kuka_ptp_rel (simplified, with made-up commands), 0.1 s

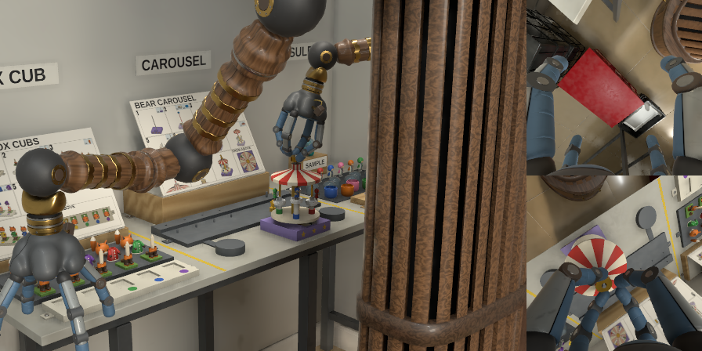R joints 67 79 -106 124 73 -65 41, 569 -219 1032, 14 28 -95, 93 29 22, 24, tips 0 -28 178, 14 0 171, 0 16 171, -29 3 178. L joints -3 43 101 117 -43 -102 -23, 249 652 901, 0 0 -100, 0 -100 0, 195, tips 0 110 179, 110 0 179, 0 -110 179, -110 0 179. Torso joints 484. Base. Camera -886 1140 1487, 73 -63 -25, -65 -76 0

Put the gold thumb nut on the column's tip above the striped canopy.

R: GRIP(23.4)
R: SET_thumb({thumb_x 0.0, thumb_y -5.0, thumb_z 2.0})
R: SET_index({index_x 1.7, index_y 0.0, index_z 0.6})
R: SET_middle({middle_x 0.0, middle_y 1.8, middle_z 0.8})
R: SET_ring({ring_x -6.7, ring_y 1.8, ring_z 2.4})
